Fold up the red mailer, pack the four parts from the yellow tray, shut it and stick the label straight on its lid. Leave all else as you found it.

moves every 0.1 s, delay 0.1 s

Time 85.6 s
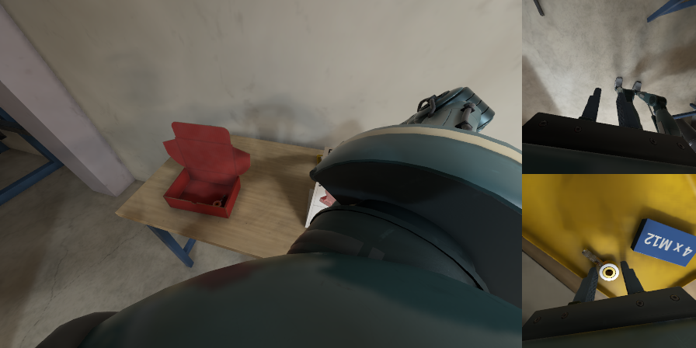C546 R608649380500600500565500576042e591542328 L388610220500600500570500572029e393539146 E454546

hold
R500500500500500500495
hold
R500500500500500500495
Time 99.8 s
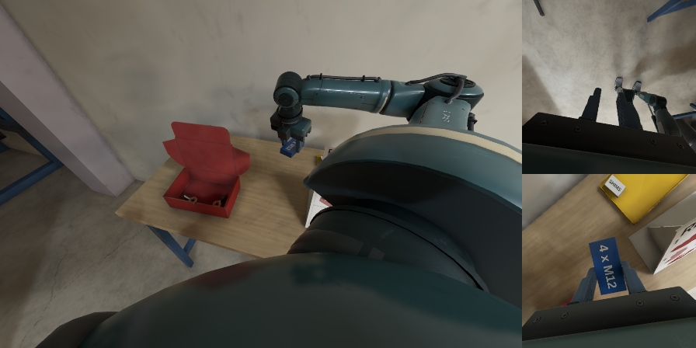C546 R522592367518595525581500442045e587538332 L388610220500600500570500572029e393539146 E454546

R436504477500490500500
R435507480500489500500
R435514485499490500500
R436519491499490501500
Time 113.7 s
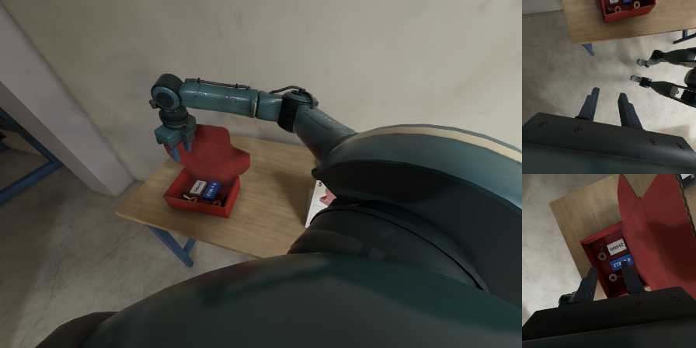C546 R434591358477597512533496594043e521550349 L379551282514598516579499439035e382519202 E454546

R504467496499468498497
R503466496499467499500
R503465497499467499500
R502464498499467499500
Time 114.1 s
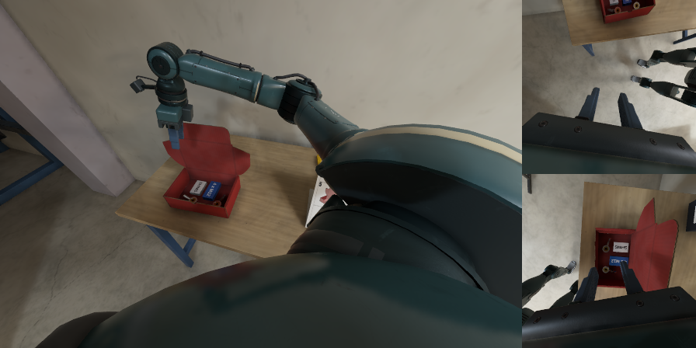C546 R436577357477597500486497599040e521544350 L379550282514598516579499439035e382519202 E454546

R502463498499467499497
R501462499499467499500
R501462500499468499500e479474494
R500468500499474499500e484474493
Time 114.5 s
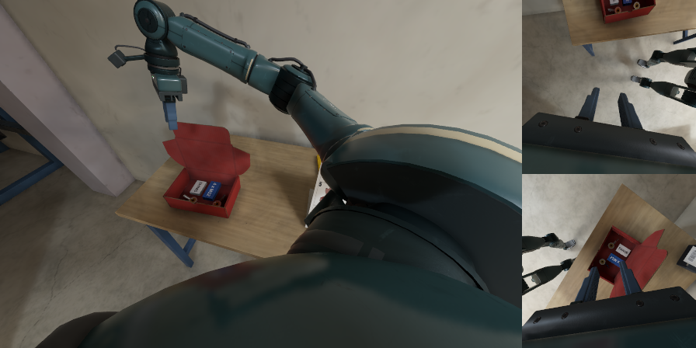C546 R437561356482598488441499581037e515536349 L379550282514598516579499439035e382519202 E454546

R500477500500481499500e488476494
R500489500500490500500
R500496500
R500501500500500500500
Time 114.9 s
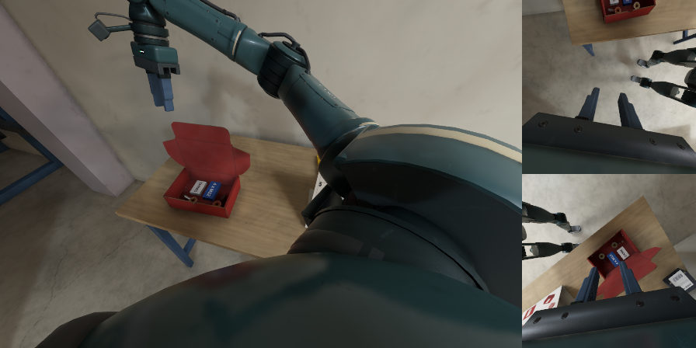C546 R437551356488598483421501561037e510527347 L379551282514598516579499439035e382519202 E454546

hold
R500500500 L500500500
hold
E508500
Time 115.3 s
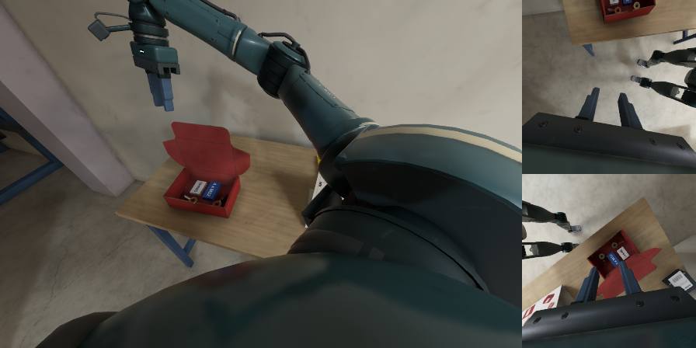C546 R437551356488598483421501561037e510527347 L379551282514598516579499439035e382519202 E454546

E532500
E565500
E597500
E616500
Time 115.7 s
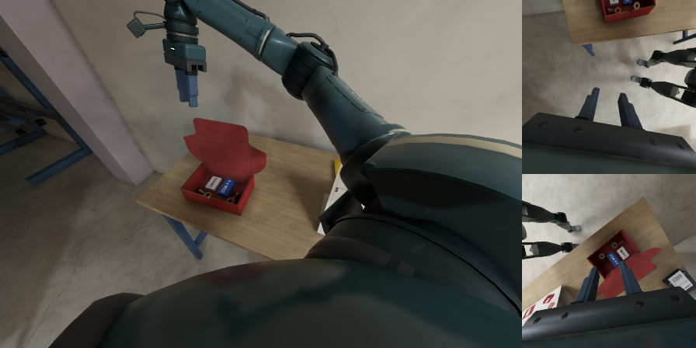C546 R458551364485598485431501572037e528527344 L388551300516598514569499427035e379519220 E463546

E618500
E602500
E570500
hold
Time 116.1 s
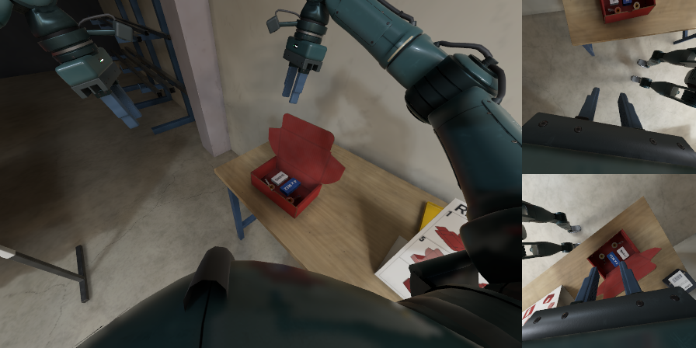C546 R524551369480598493472501596037e578527318 L433551343521598505528499404035e388519276 E490546

hold
hold
hold
hold
hold
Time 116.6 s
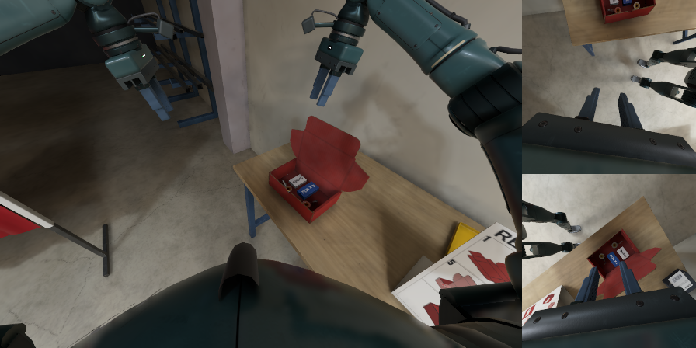C546 R536551366479598495480501598037e585527311 L443551348521598503520499402035e393519286 E495546

hold
B501501498
B501504494
B503507489
B504510484
B506514479
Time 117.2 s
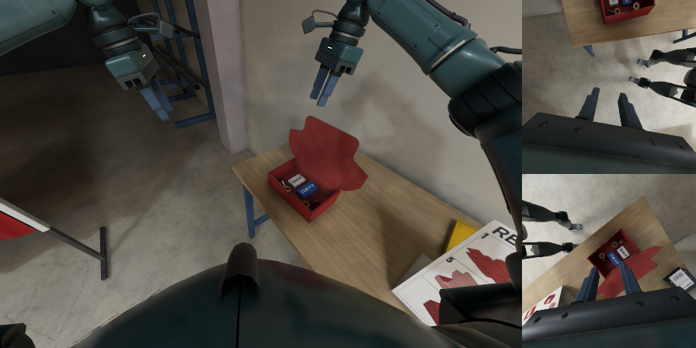C546 R536551366479598495480501598037e585527311 L443551348521598503520499402035e393519286 E495546

B507517474
B508520469
B509522464
B511525460
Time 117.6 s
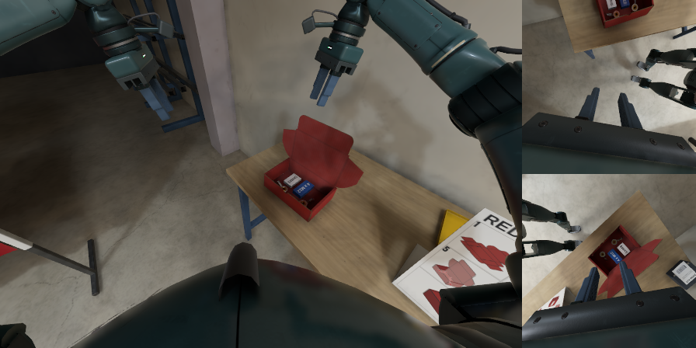C546 R536551366479598495480501598037e585527311 L443551348521598503520499402035e393519286 E495546

B512527456
B513530452
B514532449
B515534446
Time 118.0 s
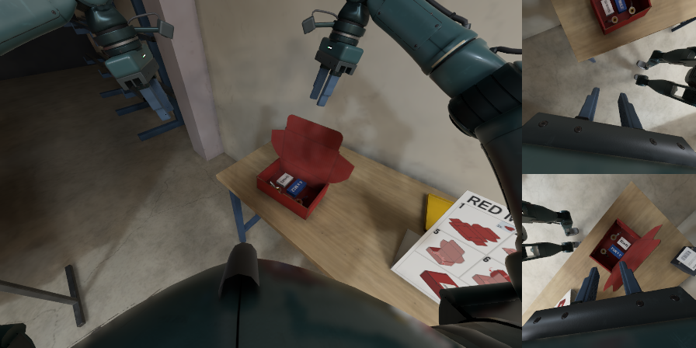C546 R536551366479598495480501598037e585527312 L443551348521598503520499402035e394519283 E495546

B516535444
B516536441
B517537440
B517538438
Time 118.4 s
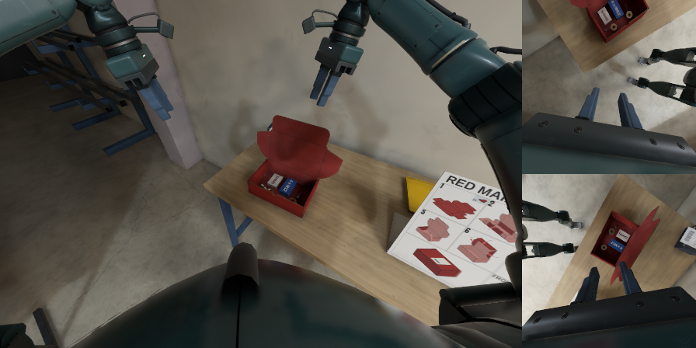C546 R536551366479598495480501598037e585527312 L443551348521598503520499402035e394519283 E495546

B518539437
B518539437
B518539437
B517539437
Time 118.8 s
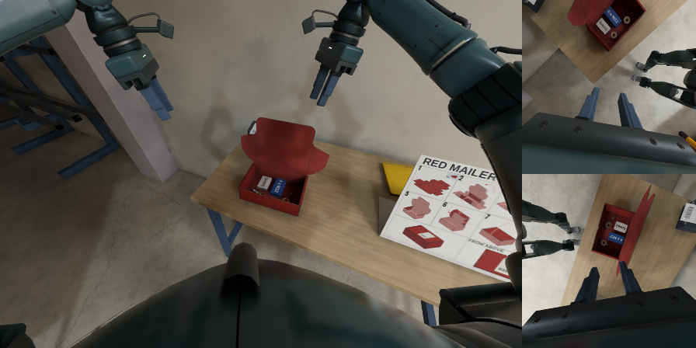C546 R536551366479598495480501598037e585527311 L443551348521598503520499402035e393519286 E495546

B517538438
B517538440
B516536442
B516535443
